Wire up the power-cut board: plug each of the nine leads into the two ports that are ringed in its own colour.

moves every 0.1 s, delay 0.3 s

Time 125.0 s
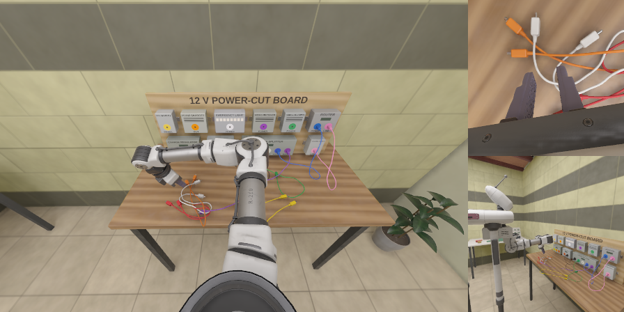C541 R443642364530591529570500428027e514574333

R508502518503515496500
R509503517502511497500
R507503514501507498500
R505502510
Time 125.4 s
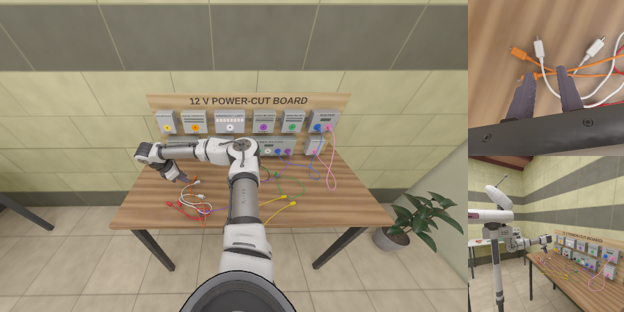C541 R447644372542588524550500414027e508576333

R503501505
R501500502
hold
hold
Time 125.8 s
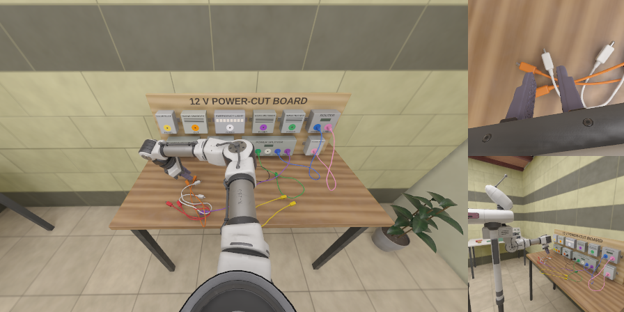C541 R449645376545587522545500411027e506577334

R500500500
hold
R502502501501500500493
R506507502501499500500
R510512503500497500500
R512516504500494500500
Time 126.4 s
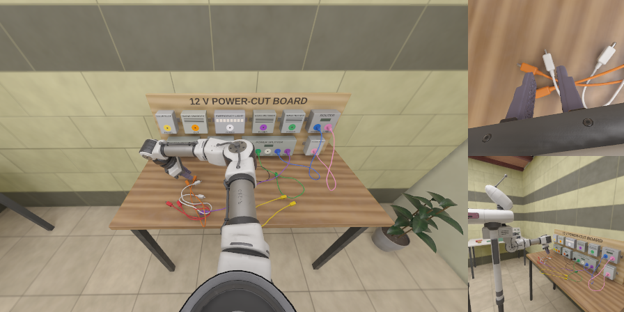C541 R449645377545586523545500411027e507577334

R511518503500493500500e512503499
R509520503500494501500
R506519502500496500500
R504518501
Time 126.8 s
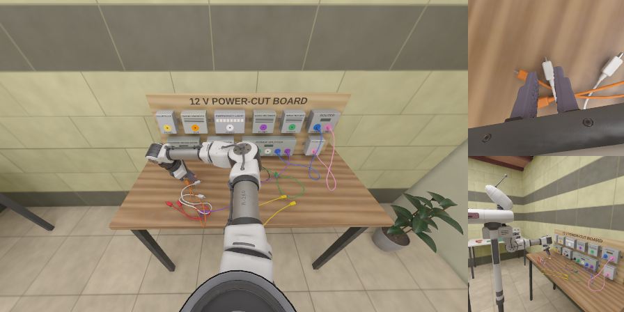C541 R454651378543586526551500414020e511579333

R501515500
R500511500
R500506500
hold
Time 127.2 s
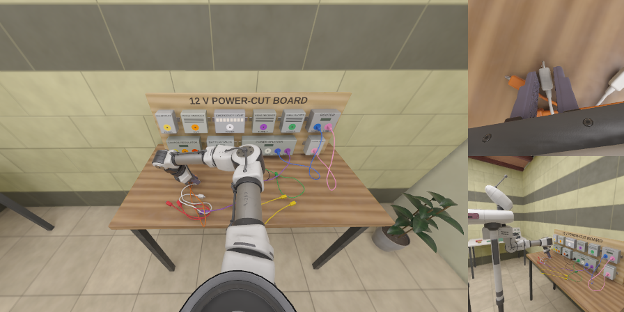C541 R455658378542587527554500416020e512582333

hold
R500500500500500500480
hold
hold
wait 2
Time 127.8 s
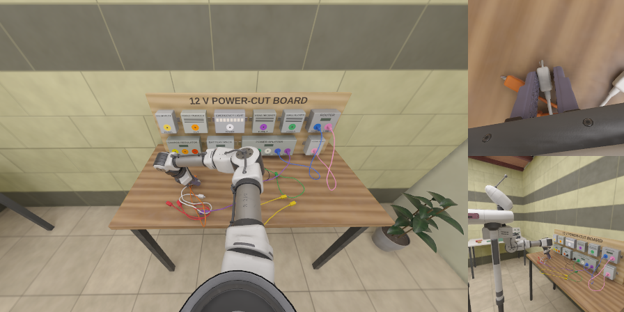C541 R455660378542587527554500416020e512583333

hold
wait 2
R500490500
R499479500
R496465498500497500500e504479499
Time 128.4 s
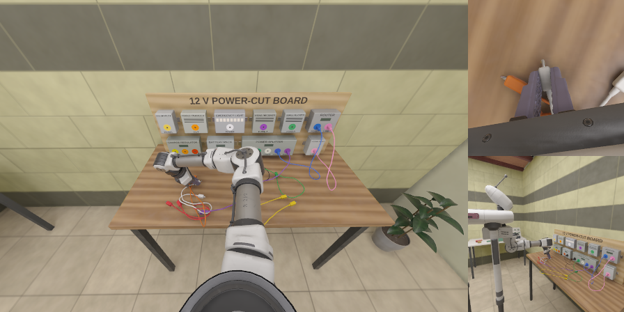C541 R455660378542587527554500416013e512583333

R492456496500494500500e501473499
R488449495500489500500e501469498
R485447494500485500500e503467496
R483446493501482499500
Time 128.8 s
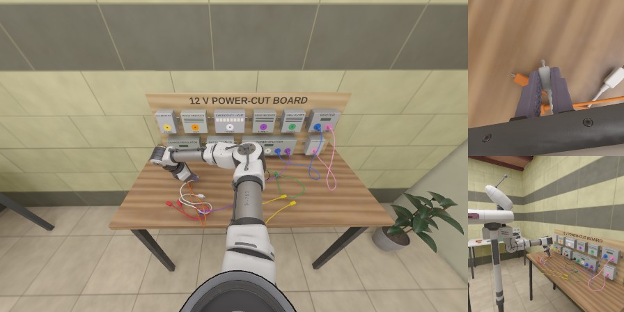C541 R454647378541586529557500418013e513576333

R482446492501481499500
R482447491501480499500e503471493
R482447491501481499500e503470492
R481447491501481499500e501473492
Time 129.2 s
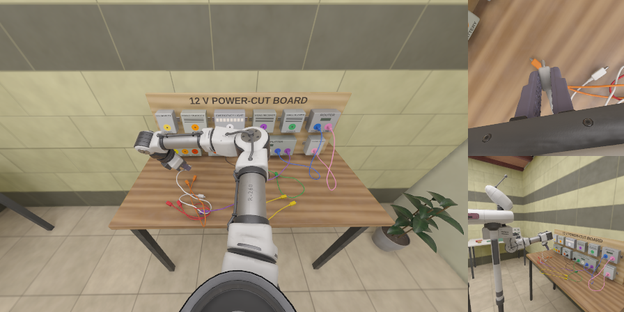C541 R447625375533586539576500435013e515563331

R481447491501481500500e501476492
R481448490503481499500e501476491
R482449490505481498500e500474490
R482452490507482498500e500484493
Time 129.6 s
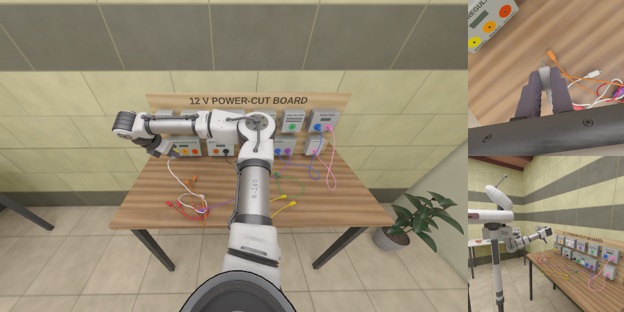C541 R439603371522585548591500458013e516552328

R483454491509483498500e500493497
R484457491512484498500
R485457491514486499500e500493497
R484456490516489499500e496494497
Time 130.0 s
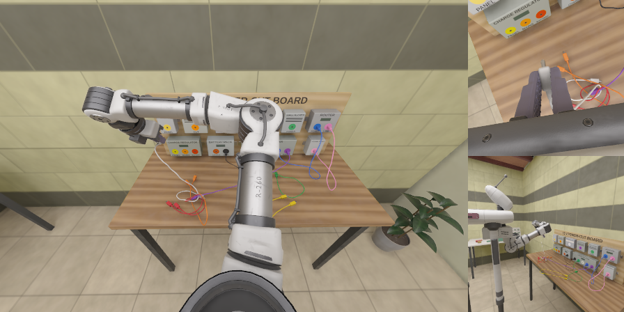C541 R432582367510580560599500484013e516545325

R483454489517492499500e491489496
R482452488518496500500e484490497
R482451487519499500500e481487495
R483453487520500500500e479488495
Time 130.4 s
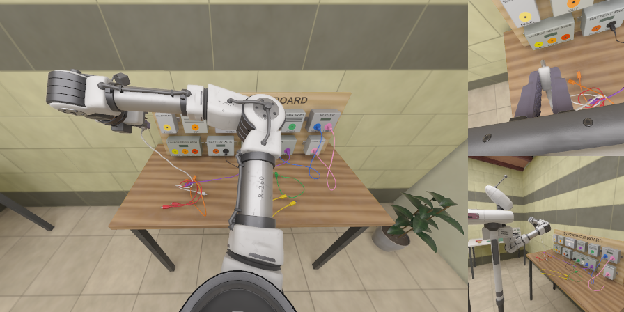C541 R425564363500564576600500500013e514541323

R484452487521500500500e480488495
R484453487520500501500e479491496
R485452487520501501500e479493496
R486450487520501500500e478497498
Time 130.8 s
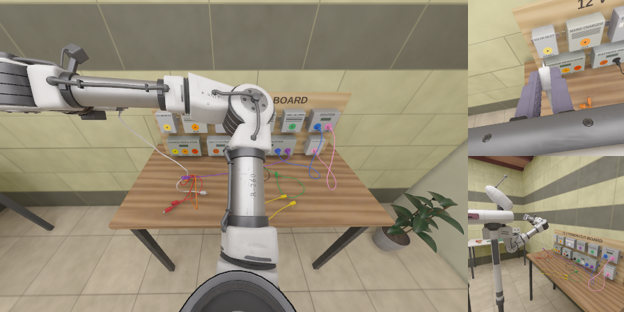C541 R418544357498540591600500502013e506536321

R488447486520500500500e478502500
R491444486519500500500e479504501
R495443487517500500500e481505501
R503444489513500500500e486505501
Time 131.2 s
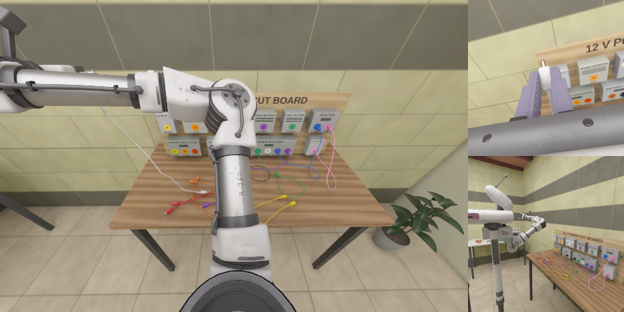C541 R412523352498513599600500502013e497535320

R513447494510500500500e494506502
R528455502506500500500e511503503
R540465509e528499503
R549477514e540502504
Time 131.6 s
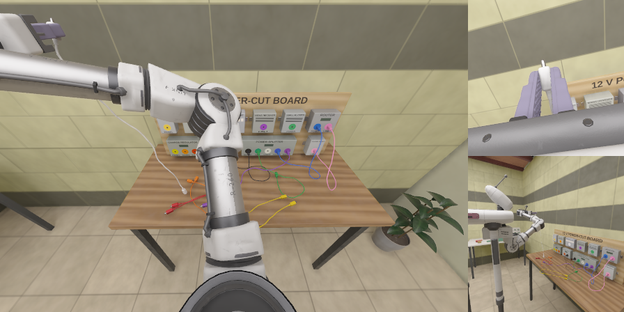C541 R412499347498494600600500502013e491537321

R552488517e544509505
R553497520e547515506
R549501520501501500500e544518505
R532502512e528513503
